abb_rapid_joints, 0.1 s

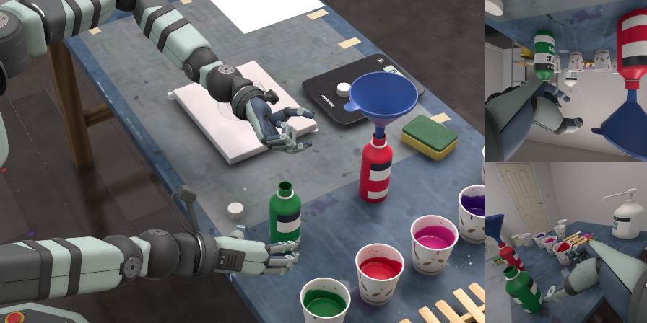R joints 111 27 50 98 1 22 9, 629 19 144, 20 85 -50, 97 -23 0, 78, tips 13 -6 104, 17 85 106, 4 85 106, -10 85 102. L joints 87 66 70 102 -21 -2 133, 641 243 183, 92 -12 38, -11 84 53, 24, tips 13 -14 104, 13 -64 105, 5 -37 62, -8 -34 55. Torso joints 653. Camera 849 -787 1104, -22 69 -69, 96 27 -3
T_ROB_R: MoveAbsJ [111.3,27.1,50.0,97.6,0.6,22.1,9.1], vmax, fine, tool0;
T_ROB_R: g_MoveTo 78.3;
T_ROB_R: Set_thumb [12.6,-5.7,104.4];
T_ROB_R: Set_index [17.4,85.0,105.6];
T_ROB_R: Set_middle [3.5,85.3,105.6];
T_ROB_R: Set_ring [-10.5,84.9,102.2];
T_ROB_L: MoveAbsJ [87.5,66.2,70.0,101.8,-20.7,-2.3,132.9], vmax, fine, tool0;
T_ROB_L: g_MoveTo 24.1;
T_ROB_L: Set_thumb [12.9,-13.9,104.0];
T_ROB_L: Set_index [12.9,-64.3,105.3];
T_ROB_L: Set_middle [5.3,-36.9,61.9];
T_ROB_L: Set_ring [-8.5,-34.2,55.2];
Set_torso [653.4];

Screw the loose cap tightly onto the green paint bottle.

T_ROB_R: g_MoveTo 78.5;
T_ROB_R: Set_thumb [12.4,-5.8,104.4];
T_ROB_R: Set_index [17.3,85.0,105.7];
T_ROB_R: Set_middle [3.5,85.1,105.6];
T_ROB_R: Set_ring [-10.4,85.1,102.1];
T_ROB_L: MoveAbsJ [96.2,68.3,66.1,101.0,-8.9,-13.0,120.9], vmax, fine, tool0;
T_ROB_L: g_MoveTo 23.8;
T_ROB_L: Set_thumb [13.0,-13.9,104.0];
T_ROB_L: Set_middle [5.4,-37.2,61.3];
T_ROB_L: Set_ring [-8.5,-34.2,54.7];
